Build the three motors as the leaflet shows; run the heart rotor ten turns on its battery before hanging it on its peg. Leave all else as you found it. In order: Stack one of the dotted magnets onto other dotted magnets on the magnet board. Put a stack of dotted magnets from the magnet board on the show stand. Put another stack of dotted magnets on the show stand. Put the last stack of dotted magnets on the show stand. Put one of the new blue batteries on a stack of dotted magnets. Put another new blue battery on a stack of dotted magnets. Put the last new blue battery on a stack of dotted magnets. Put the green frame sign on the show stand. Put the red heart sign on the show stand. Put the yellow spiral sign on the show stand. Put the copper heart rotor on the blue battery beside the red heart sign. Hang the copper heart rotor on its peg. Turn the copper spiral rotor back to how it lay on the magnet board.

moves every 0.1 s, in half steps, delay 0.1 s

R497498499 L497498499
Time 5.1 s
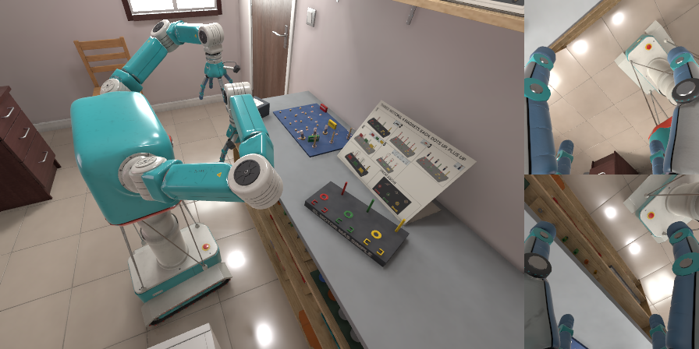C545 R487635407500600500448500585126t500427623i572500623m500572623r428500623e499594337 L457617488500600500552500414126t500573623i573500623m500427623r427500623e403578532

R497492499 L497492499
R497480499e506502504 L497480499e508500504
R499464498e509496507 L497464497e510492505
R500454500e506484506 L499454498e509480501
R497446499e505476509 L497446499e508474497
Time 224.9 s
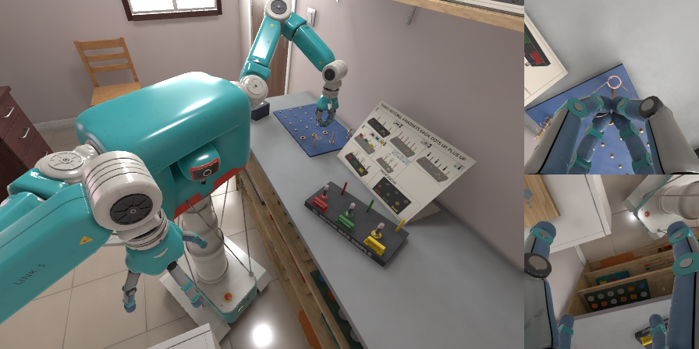C545 R462608294500600500565500576126t500427623i572500623m500572623r428500623e405580260 L566639464500600501423500437005t500509623i508500623m500491622r491500622e517554505

L494498400
L496498399
L496498399
L495498402
L495498402
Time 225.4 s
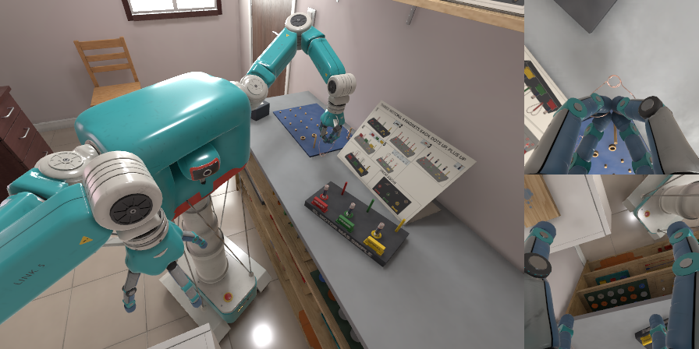C545 R462608294500600500565500576126t500427623i572500623m500572623r428500623e405580260 L566640437500600500422500437005t500509623i508500623m500491622r491500622e538565500

L495498402
L495500406e575558429
L494502417
L496504429
L497508448
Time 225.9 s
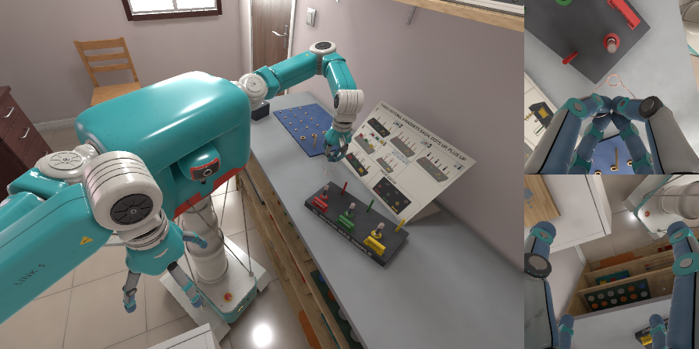C545 R463608294500600500565500576126t500427623i572500623m500572623r428500623e405580260 L565640411500600500423500437005t500509623i508500623m500491622r491500622e560582483

L498508465
L497504480
L497500492
L497498499
hold
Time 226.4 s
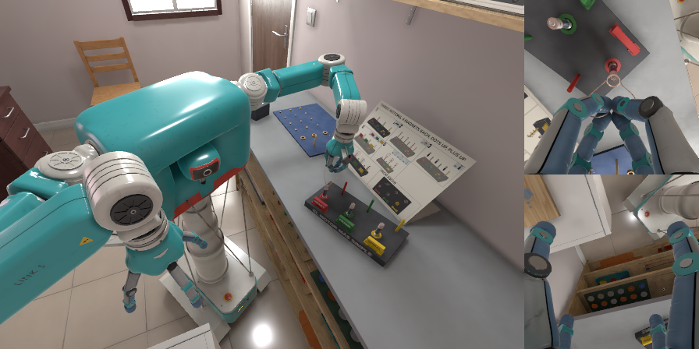C545 R463608294499600500565500576126t500427623i572500623m500572623r428500623e405580260 L565642402500600500423500437005t500509623i508500623m500491622r491500622e565587474

hold
L499504503
L499512504
L499512504
L499508503
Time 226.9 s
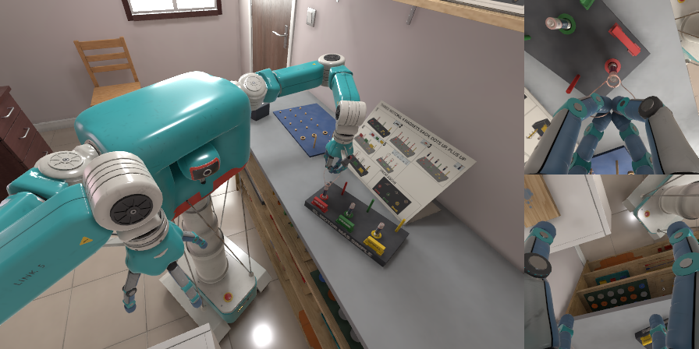C545 R463608294499600500565500576126t500427623i572500623m500572623r428500623e405580260 L565643402500600500423500437005t500509623i508500623m500491622r491500622e565588474

L498508501
L498508501
L499508503
L499508503
L498504501
